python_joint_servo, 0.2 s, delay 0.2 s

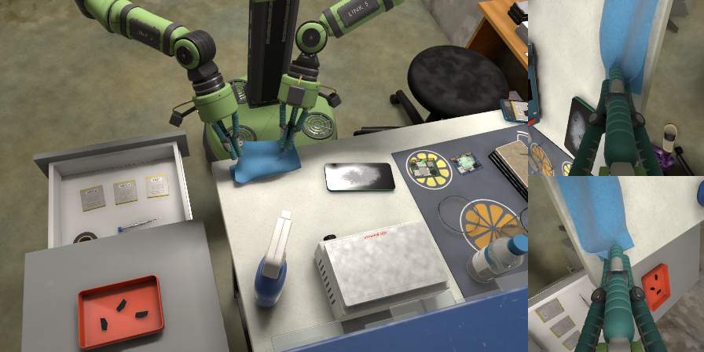R joints 61 74 -66 121 62 -56 -59, 520 -267 308, 59 21 -78, 73 27 63, 3. L joints 110 -5 -120 94 63 -47 57, 519 -150 307, 55 -31 -77, -77 -56 -32, 6. Torso joints 561. Camera 1010 -369 1051, -48 17 -86, 25 97 5
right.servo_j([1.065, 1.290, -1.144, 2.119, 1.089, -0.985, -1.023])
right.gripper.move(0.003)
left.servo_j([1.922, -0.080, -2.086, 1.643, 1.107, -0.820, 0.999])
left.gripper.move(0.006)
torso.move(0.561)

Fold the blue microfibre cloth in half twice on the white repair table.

right.servo_j([1.217, 1.155, -1.183, 1.943, 1.236, -1.186, -1.135])
right.gripper.move(0.000)
left.servo_j([1.905, -0.100, -2.034, 1.420, 1.470, -0.848, 0.600])
left.gripper.move(0.000)
